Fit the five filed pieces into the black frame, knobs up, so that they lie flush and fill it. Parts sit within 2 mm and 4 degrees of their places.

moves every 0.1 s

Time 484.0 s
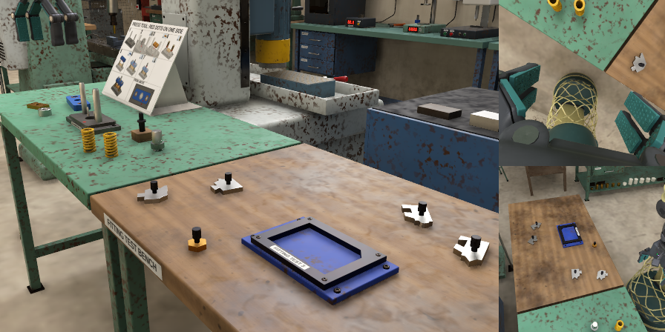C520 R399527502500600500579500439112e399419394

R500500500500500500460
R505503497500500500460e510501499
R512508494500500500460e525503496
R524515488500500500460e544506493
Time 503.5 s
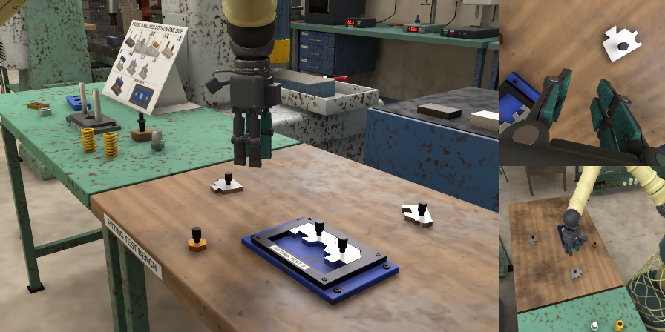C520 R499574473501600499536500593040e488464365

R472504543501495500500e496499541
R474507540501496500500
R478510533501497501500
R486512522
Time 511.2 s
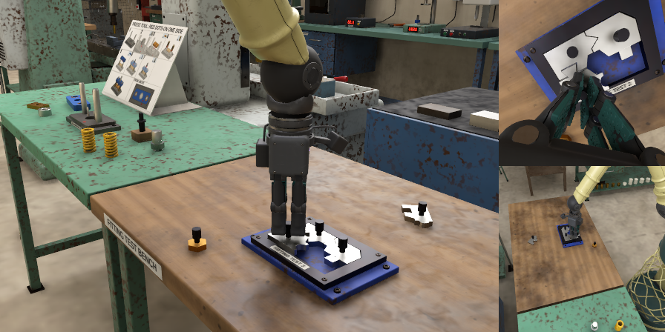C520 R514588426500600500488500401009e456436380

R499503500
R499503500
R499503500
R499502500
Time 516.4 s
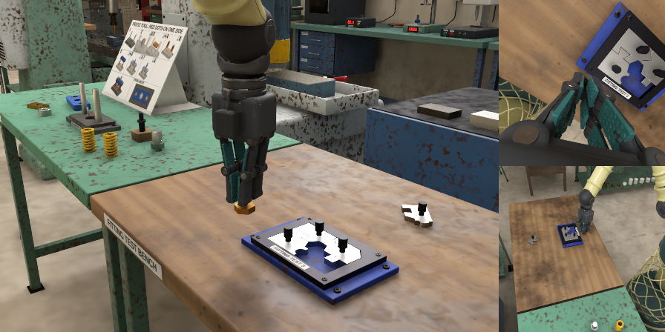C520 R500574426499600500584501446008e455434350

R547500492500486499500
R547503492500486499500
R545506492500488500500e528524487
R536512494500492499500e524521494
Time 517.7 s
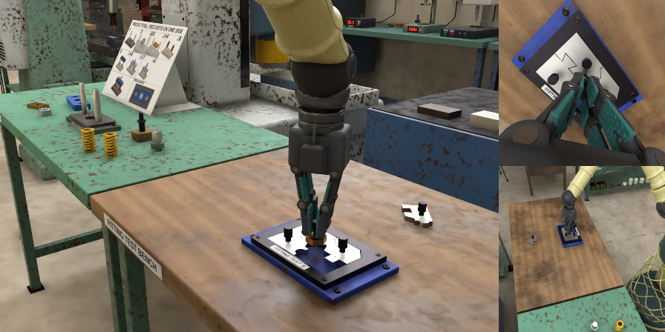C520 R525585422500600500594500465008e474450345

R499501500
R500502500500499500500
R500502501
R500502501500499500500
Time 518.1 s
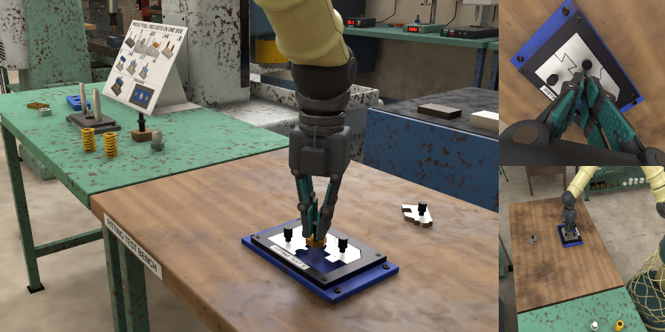C520 R525586422500600500594500466008e475450345

R499502500
R499503500
R499503500
R500503500
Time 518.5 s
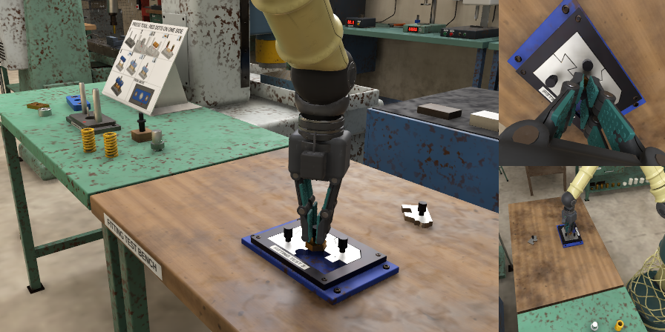C520 R525588422500600500594500466008e476451346

R500503500
R499504500
R499504501
R499503501
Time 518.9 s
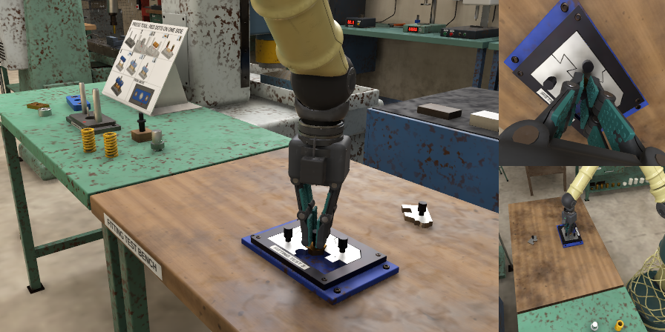C520 R525590422500600500594500466008e476452347

hold
hold
R500501500500500500514
R500501500500500500513
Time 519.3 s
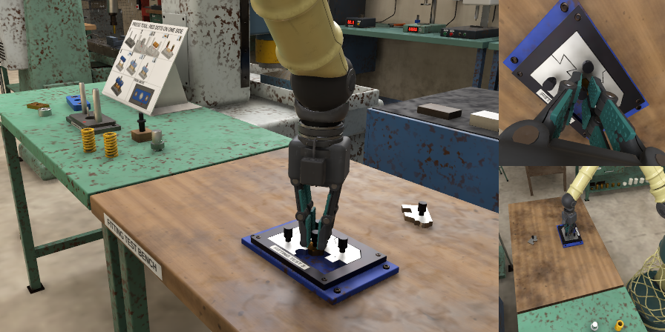C520 R525590422500600500594500466021e476452347

hold
R499499500
R499493500e498499496
R499483500e494496492
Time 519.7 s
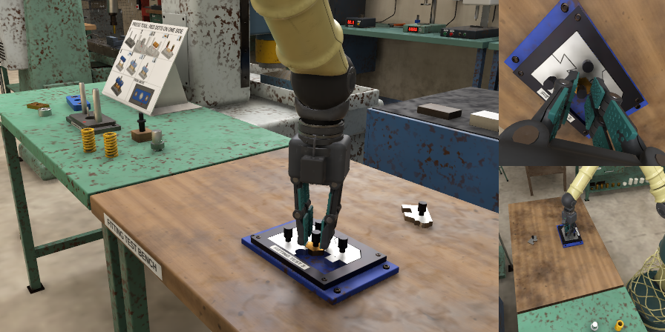C520 R525588422500600500594500466021e476452346

R504475503500499500500e493495491
R512470508500498500500e496497494
R523474515499494500518e505505500
R533482522499487500500
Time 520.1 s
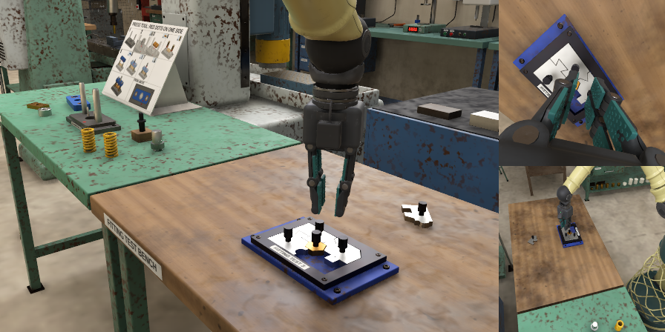C520 R532577427500600500596500473028e475451344

R540490525500483500500
R542495526500483500500
R542498527500483500500
R542500528500482500500e525528521
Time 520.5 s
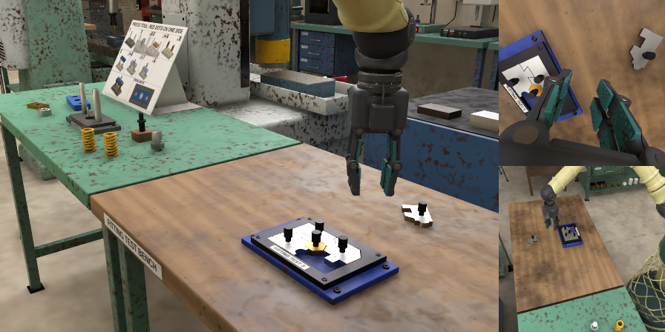C520 R550574438499600499600501499039e485461351

R542501528501482499500e524529522
R543503527501482499500e522528526
R541505526500484499500e520528529
R538508526500486499500
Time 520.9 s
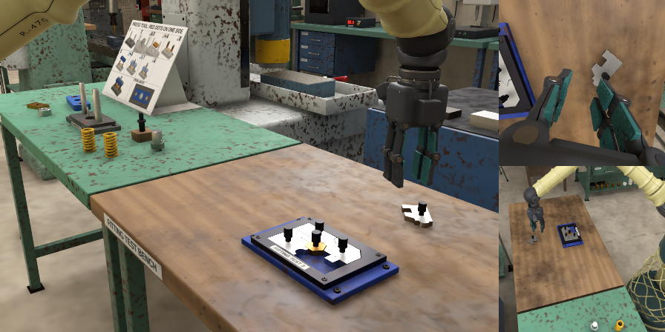C520 R568576449499600499597501523039e495473363

R530511521501490499500
R520513513
R510510506
hold
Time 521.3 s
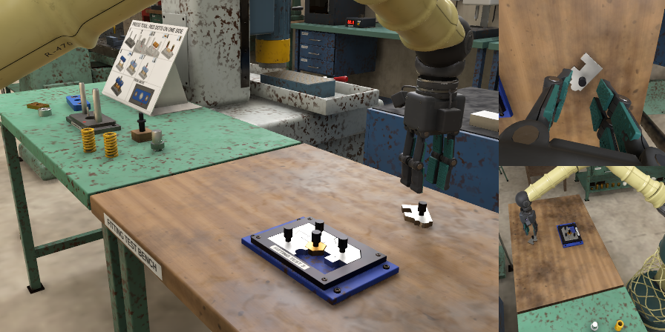C520 R575580454499600500596501529039e499481372

R499500501
hold
hold
R500507500
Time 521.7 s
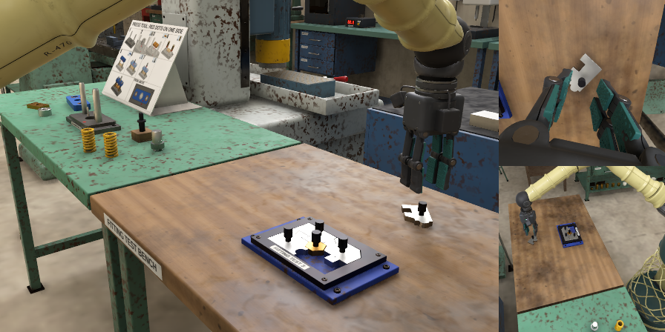C520 R575581455500600500596500529039e499481372

R500515500
R500521499
R499521500
R499517500
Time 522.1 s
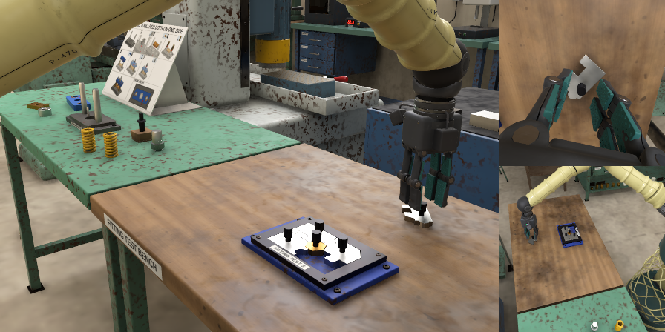C520 R575589454500600500596500529039e500484373

R499512500
R499506500
hold
hold
R499499500500500500461
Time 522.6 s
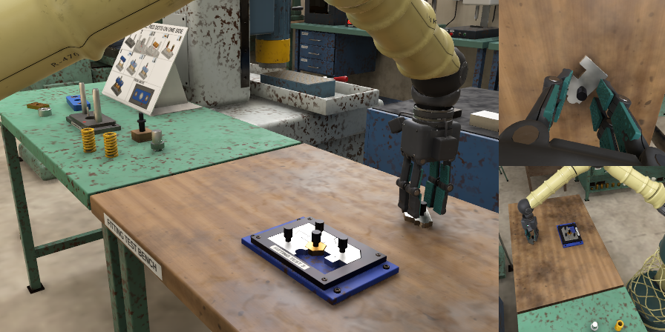C520 R575592454500600500596500529039e501486374

hold
hold
hold
hold
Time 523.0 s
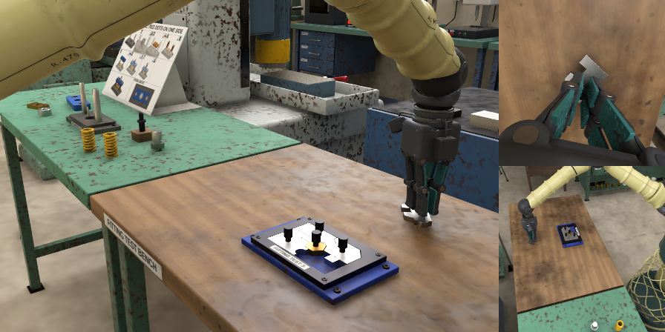C520 R575592454500600500596500529009e501486374

hold
hold
hold
R499491500
R499483500500501500500
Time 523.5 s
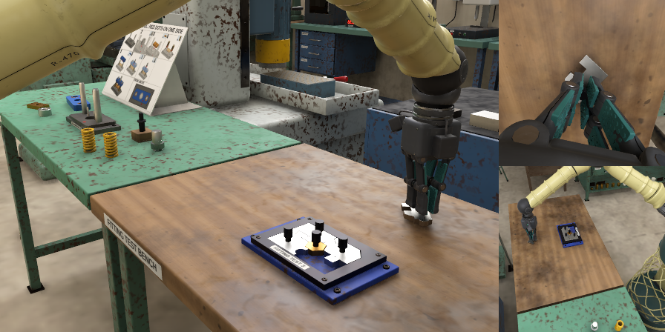C520 R575590454500600500596500529009e501485373

R494471496500505500500e493485490
R487463491500512500500e489477485
R481467486500523500500e484471484
R476477484500532500500e481469486
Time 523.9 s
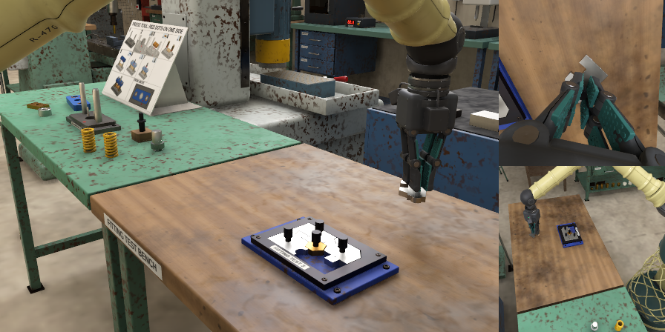C520 R570578450500600501600500504009e496476368

R474486482499536500500e480469488
R474489481499537500500
R473492480500537500500
R473495480500537500500
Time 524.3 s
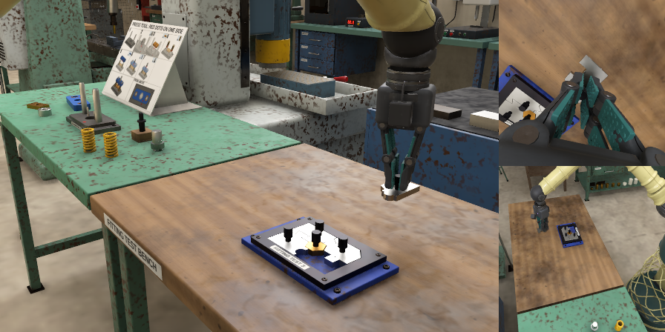C520 R559574441501600500588500452009e487463363

R473496480500537501500
R473497480500536501500e476474501
R473498480500536500500e475474503
R473498480499537500500e474474507
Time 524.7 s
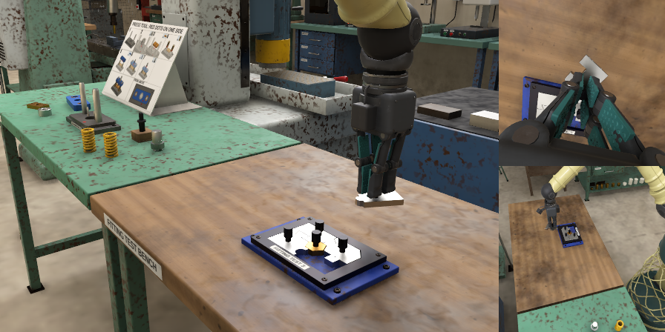C520 R547574432500600501549500413009e476451363

R473498481499537500500
R473499481500536500500
R473499481500536500500
R473500480500537500500
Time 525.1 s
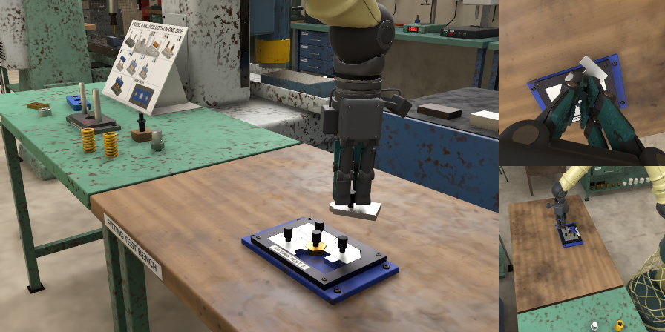C520 R536574424500600500497500400009e464440368

R472501479500536500500e472481515
R471504478499534500500e474484513
R473510479500525500500e481490510
R477516483500514501500e491495507
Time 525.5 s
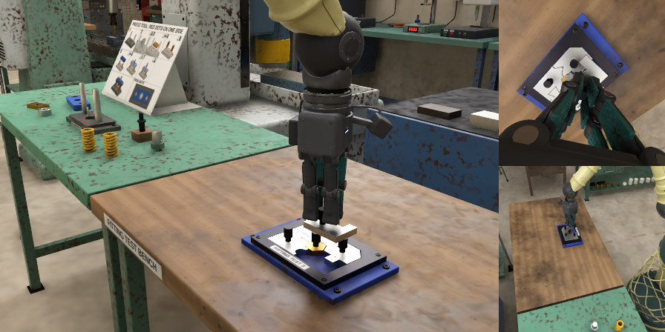C520 R525578415501600501455501411009e453433373

R486517490500506501500e501501505
R495516497e507505505
R499512500e507506504
R500508501e505504503
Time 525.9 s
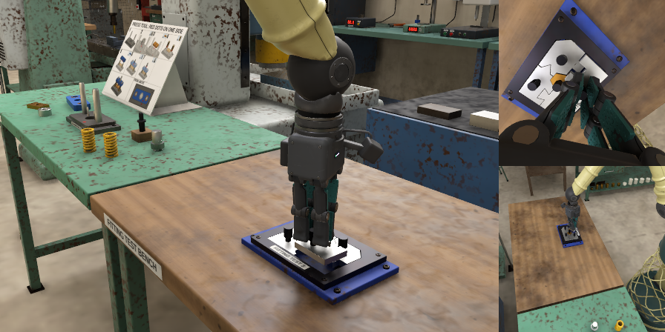C520 R523585413499600500452500412009e455435375

Re503502502
R499500500
hold
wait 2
R499500500
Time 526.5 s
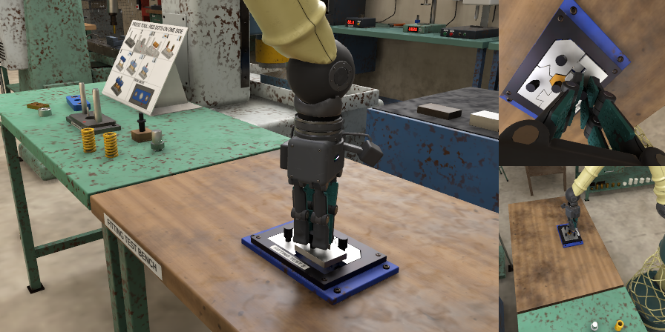C520 R523585413500600500453500412009e456435375

R499501500
R500502500
R500502500
R500502500
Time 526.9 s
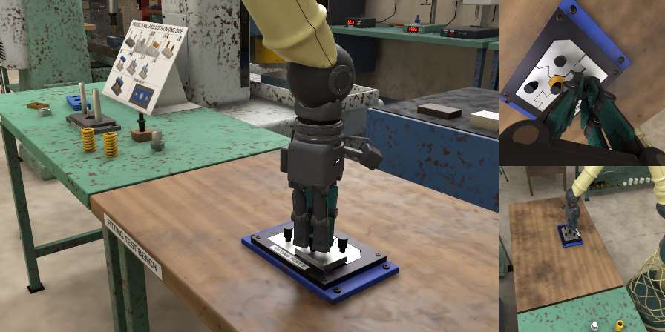C520 R523587413499600500453500412009e456436376

R499503500
R499503500
R500503500
R499503500
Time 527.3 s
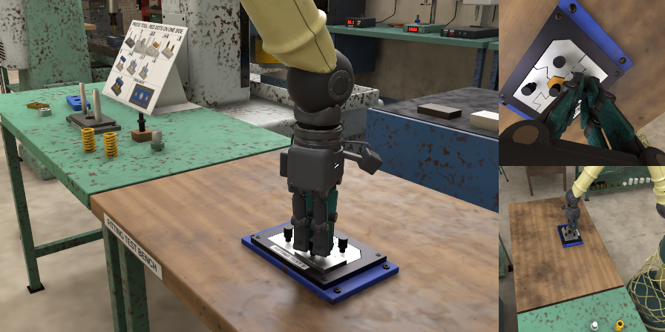C520 R523589413500600500453500412009e457436376

R499503500
R499503500
R499503500
hold
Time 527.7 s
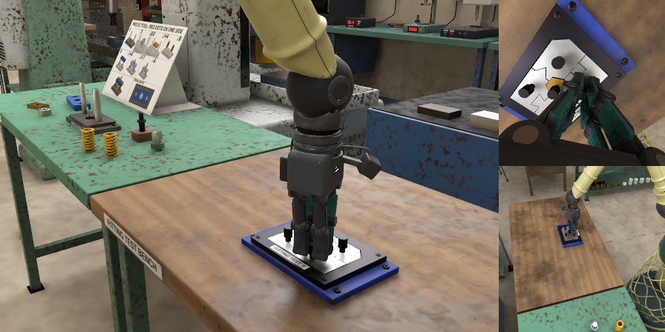C520 R523590413500600501453500412009e458437377

hold
R499499500
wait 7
R499499500500500500514
R499499500500500500513
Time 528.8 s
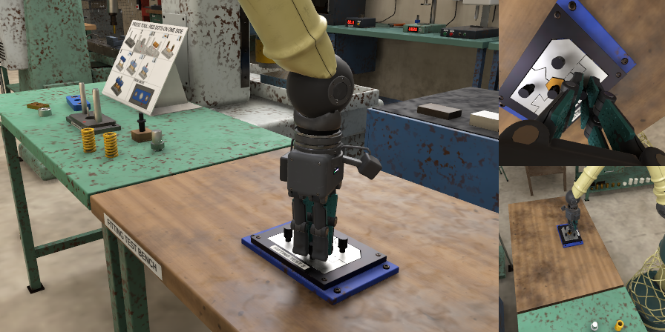C520 R523590413500600501453500412015e458437377

hold
hold
R500498500
R500493500
R500484500499500500500
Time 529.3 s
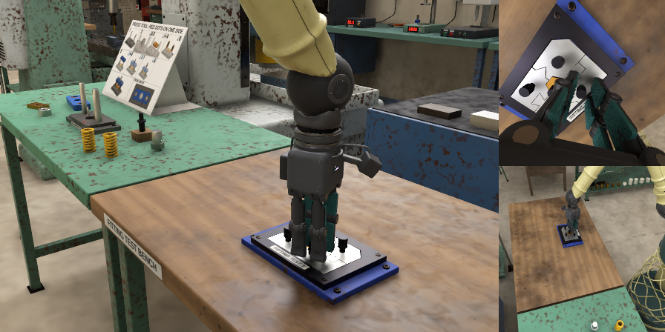C520 R523589413500600501453500412022e457436376

R499472500
R498463500500500500540
R493458497500500500540
R486456494500500500540e466480482
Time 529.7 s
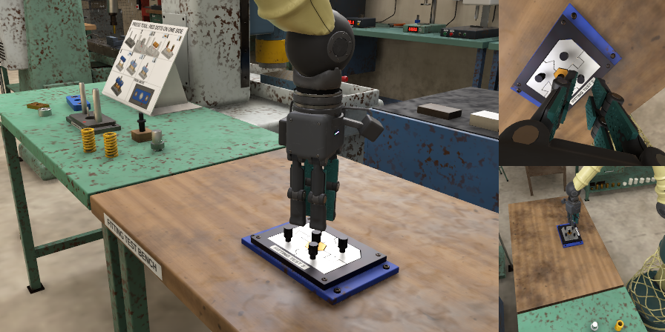C520 R521574412500600500453500412034e448430373

R477459491500500500534e462479480
R471465488e460481481
R468473487e458482493
R469480487e452484518
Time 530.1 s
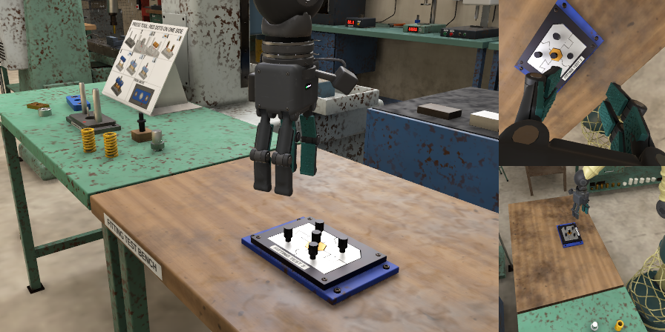C520 R510559407500600501453501412067e430422365

R474487490e457488531
R481492494e469493527
R490497496e485497516
Re496500506
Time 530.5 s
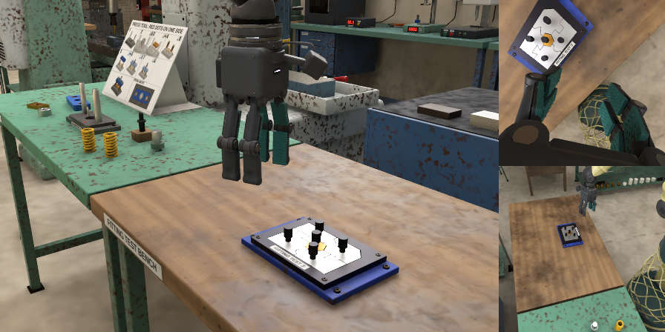C520 R502555404500600500453501412067e416418375

hold
hold
hold
hold
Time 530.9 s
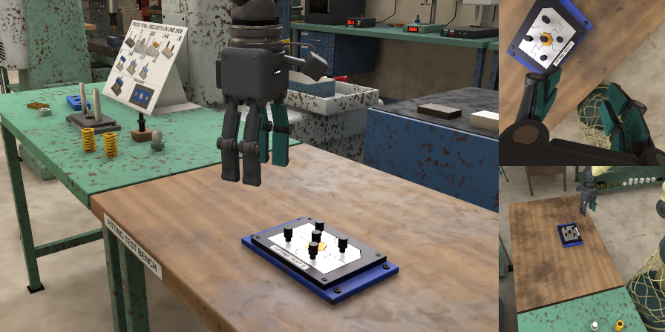C520 R502555404500600500453500412067e416418375

hold
hold
hold
hold
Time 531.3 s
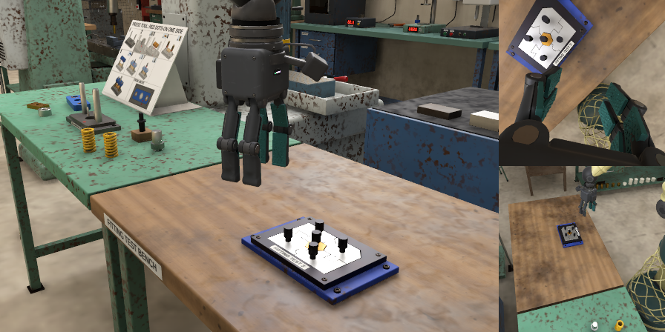C520 R502555404500600500453500412067e416418375

hold
hold
hold
hold
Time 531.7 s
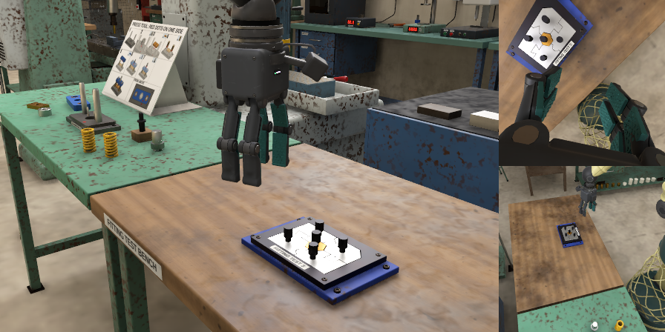C520 R502555404500600500453500412067e416418375

done
